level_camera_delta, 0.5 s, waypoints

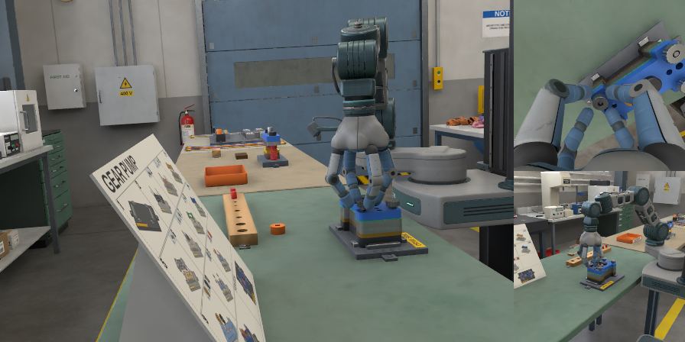R 191 218 963, 1 100 0, 97 -1 23, 35, tips 0 -27 158, 27 0 158, 0 27 158, -27 0 157. Base. Camera 1177, -1 16 99, 100 6 0

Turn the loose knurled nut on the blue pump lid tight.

R500505500500413501501t500500500i500500500m500500500r500500500 B500500500
